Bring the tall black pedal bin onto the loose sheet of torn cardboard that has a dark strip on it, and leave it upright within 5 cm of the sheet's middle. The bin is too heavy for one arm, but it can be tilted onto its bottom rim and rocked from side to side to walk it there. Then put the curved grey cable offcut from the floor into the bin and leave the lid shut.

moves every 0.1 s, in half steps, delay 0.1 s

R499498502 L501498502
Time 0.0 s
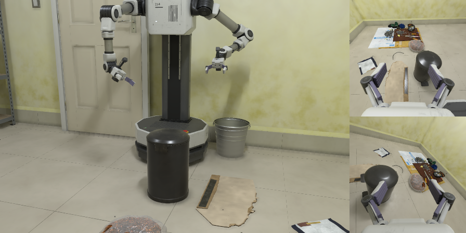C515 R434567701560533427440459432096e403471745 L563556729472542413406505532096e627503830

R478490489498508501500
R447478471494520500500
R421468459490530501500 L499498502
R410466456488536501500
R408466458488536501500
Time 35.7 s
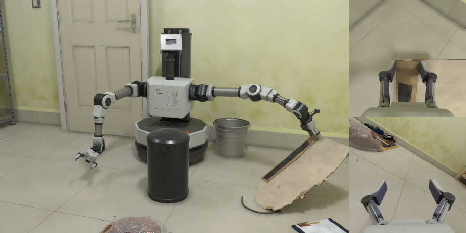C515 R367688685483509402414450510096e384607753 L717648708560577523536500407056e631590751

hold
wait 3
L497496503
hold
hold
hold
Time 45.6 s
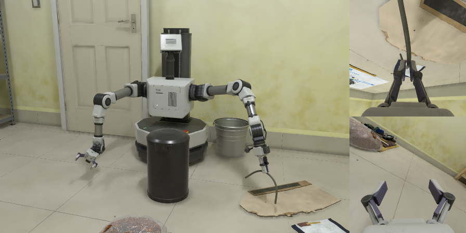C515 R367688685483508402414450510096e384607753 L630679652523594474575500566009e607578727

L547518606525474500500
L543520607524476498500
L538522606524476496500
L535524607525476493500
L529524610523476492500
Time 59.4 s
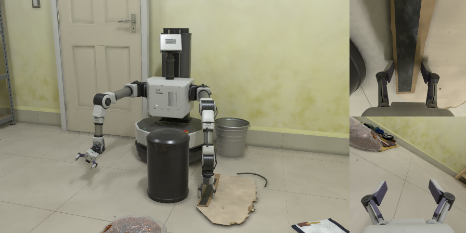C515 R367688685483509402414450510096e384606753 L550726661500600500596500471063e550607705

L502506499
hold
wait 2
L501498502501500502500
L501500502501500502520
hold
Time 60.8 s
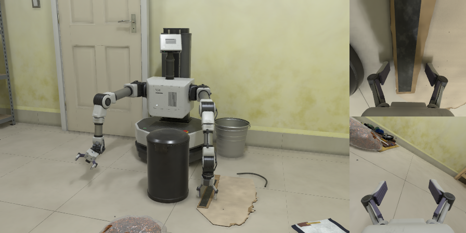C515 R367688685483509402414450510096e384606753 L550728661500600500596500471084e551608705

hold
R500494500 L499494498
R500482500e500488500 L499484498e498492501
R500466500e500472500 L500466500e498474501
R501448502e500456500 L500448500e498456501
R501442502e500448500 L500442500e498448501
R500442500e500448500 L500442500e498450501
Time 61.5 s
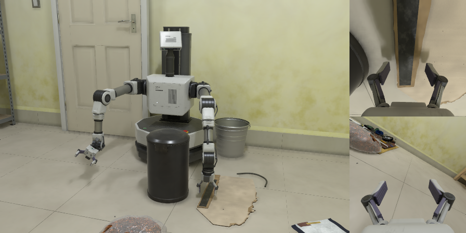C515 R367679685483508402414450510096e384598753 L550719661500600500596500471084e551599705

R500446500e500452500 L500446500e498452501
R500452500e500458500 L500450500e498458501
R500456500e500462500 L501456502e498464501
R500460500e502466499 L500460500e498466501
R500468500e504474499 L500468500e496476501
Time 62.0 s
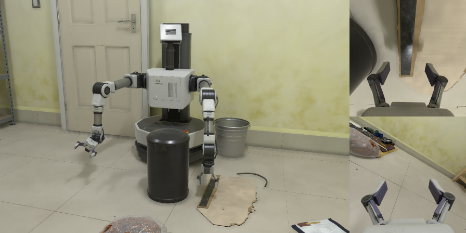C515 R367669684483509402414450510096e384588753 L550708661500600500596500471084e551590705

R501484502
hold
hold
hold
hold
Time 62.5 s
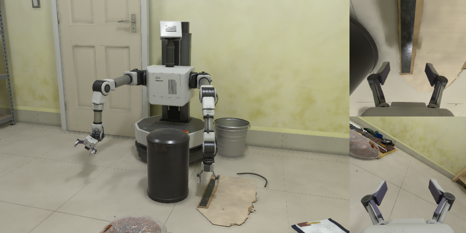C515 R367666685483508402414450510096e384584753 L550706661500600500596500471084e550586705

L498492499498500501512
L486462479494500502500
L472428456491500504500
L464404441487498506500
L464402443487498507500
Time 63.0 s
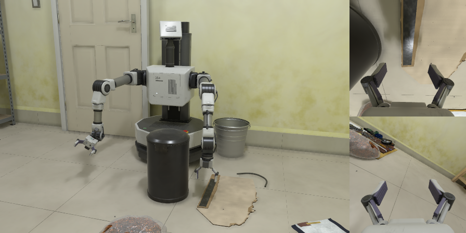C515 R367666685483508402414450510096e384584753 L546697655498600496596501471096e550581705

L465402445487498507500
R500498500 L466400449489500507500
L465400453489500505500
L466398457489500507500
L464394460489498507500
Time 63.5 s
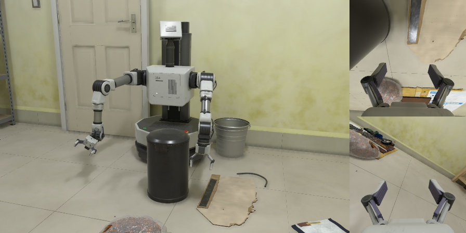C515 R367666684483508402414450510096e384584753 L538673642493599486596503472096e548565706

L466394466489498507500
L463392470489500507500
L461392477492500508500
L459392486494500508500
L457394495494498508500
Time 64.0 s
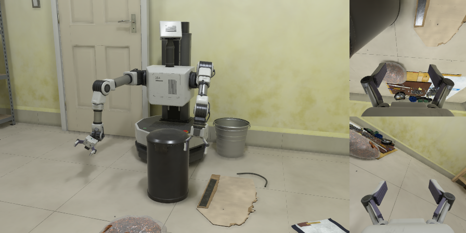C515 R367666685483508402414450510096e384584753 L527644634486596477596507472096e545546711

L452396507498500507500
L447398518502500506500
L441408536505502505500
L440418553509502504500
L440434572516504500500
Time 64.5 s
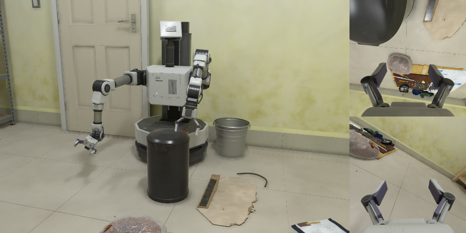C515 R367666685483508402414450510096e384584753 L514621640482596478595511472096e539530720

L444448585522504496500
L450468598525504493500
L456482607528504490500
L465498611532506487500
L474510614533506485500
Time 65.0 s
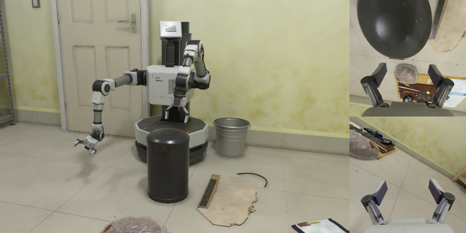C515 R367666685483508402414450510096e384584753 L503613661488599495595510472096e530520729

L483524616533504483500
L489532615535502483500
L497540613535502483500
L502544609535502483500
L508550610535500483500
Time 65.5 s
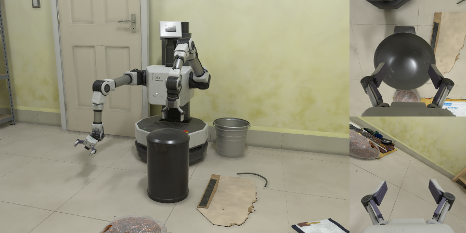C515 R367666685483508402414450510096e384584753 L500621691504597524596503471096e516518737

L511550603533500483500
L508534568522500488500
hold
hold
L502500501502500501500
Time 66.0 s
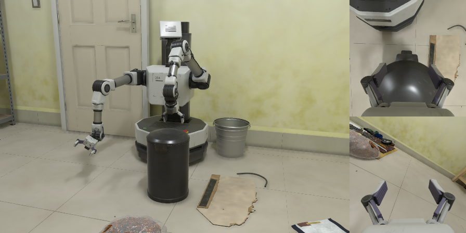C515 R367666685483509402414450510096e384584753 L501628705512592538596499471096e510521737

hold
L502514508
L503536518500496500500
L503556528500494500500
L504564532500494500500
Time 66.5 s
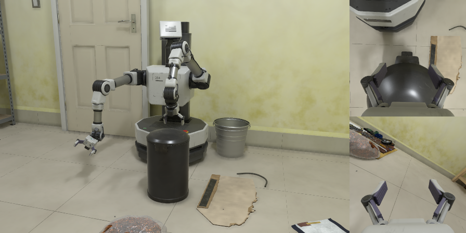C515 R367666685483509402414450510096e384584753 L501632707511591539596500473096e510522736

L503554528500496500500
L503538520
L504526514
L505522511
L504516507
